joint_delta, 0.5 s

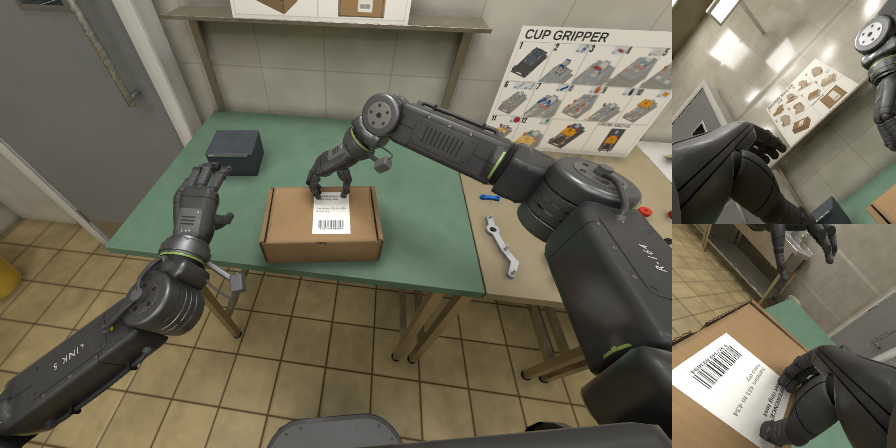R joints 78 27 -79 77 102 -63 -41, 560 -24 936, 0 1 -100, 9 100 1, 41, tips 12 12 105, 18 66 105, 4 66 105, -10 67 102, -23 68 92. L joints 9 50 -35 141 -39 -51 75, 485 158 1020, 87 -13 -47, -47 7 -88, 71, tips 12 3 105, 18 -81 106, 3 -81 105, -10 -82 102, -23 -82 89. Torso joints 694. Base. Camera 127 -4 1359, 63 -5 -77, -7 -100 0

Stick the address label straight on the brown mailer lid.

R524634525634512496569529t501486500i500515500m499515500r500514500l500513498 L498501500503499499500500t500500500i500500500m500500500r500500500l500500500 B500500500
